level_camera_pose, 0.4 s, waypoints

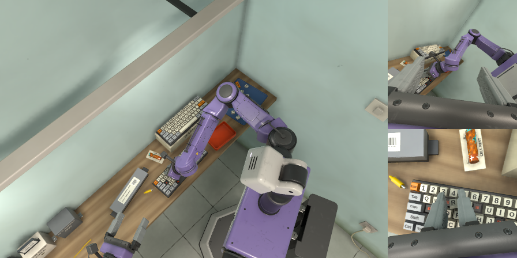R -153 1329 444, -45 87 18, 36 -1 93, 22. L -227 991 166, 34 14 93, 88 -41 -26, 94. Base. Camera 1376, -2 89 45, 100 3 0
R462832361455587518536499593022 L443748291534514593588459474094 B500500500

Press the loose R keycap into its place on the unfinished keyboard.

R462833361455588517536500593012
